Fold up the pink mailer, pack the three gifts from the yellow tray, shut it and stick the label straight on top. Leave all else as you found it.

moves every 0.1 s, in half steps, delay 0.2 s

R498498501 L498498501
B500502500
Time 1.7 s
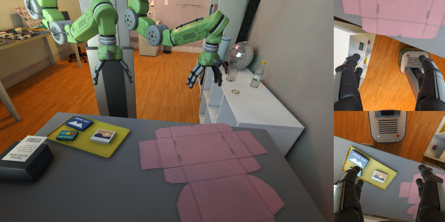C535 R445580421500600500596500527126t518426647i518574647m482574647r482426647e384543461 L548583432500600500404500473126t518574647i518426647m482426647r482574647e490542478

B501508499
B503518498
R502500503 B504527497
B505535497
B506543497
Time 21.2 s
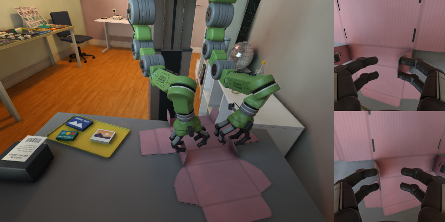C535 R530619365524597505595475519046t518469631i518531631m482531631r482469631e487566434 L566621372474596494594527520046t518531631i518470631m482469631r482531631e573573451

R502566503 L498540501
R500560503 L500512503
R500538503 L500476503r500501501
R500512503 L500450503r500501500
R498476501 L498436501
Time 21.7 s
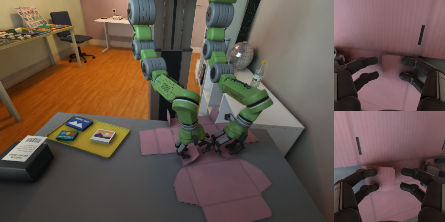C535 R535630366527596506594473519046t518469631i518531631m482531631r482469631e488570433 L565632372473596494594528519045t518531630i518470631m482469631r482530630e573577452

R498450501 L501432502502500499500
R497436502r500500499 L505428504502500496500
R497432502r500500499 L507432502
R494428502500500503500 L504458502
R493434500
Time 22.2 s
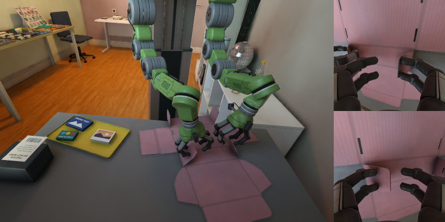C535 R534625366527596505594473519046t518469631i518531631m482531631r482469631e488568434 L566617372474596494594527520046t518531631i518470631m482469631r482531630e573571451

R496458501
L500500503
hold
hold
hold
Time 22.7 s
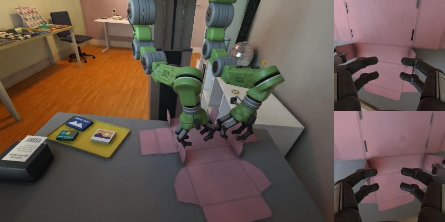C535 R533612366526596505595474519046t518469631i518531631m482531631r482469630e488562433 L567612372474597495594526520046t518531631i518470631m482469631r482531630e573569450

hold
hold
R456502511499500506500 L534500529501500494500
R412504523497500510500 L569504559503502490500e514516539
R388508531497498512500r500500501 L586508575502502489500e519524548
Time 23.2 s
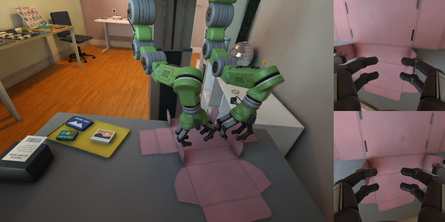C535 R533612366526596505595474519046t518469631i518531631m482531631r482469630e488562433 L567612372474597495594526520046t518531631i518470631m482469631r482531630e573569451

R390512533498494511500 L585512577502504489500e517524547
R394526532499488508500 L582526573501512492500
R398540531499482506500e465536536 L580540570502518496500e510514523
R400548530500478503500 L579550569503522498500
R401550531501476502500 L577550570502524499500
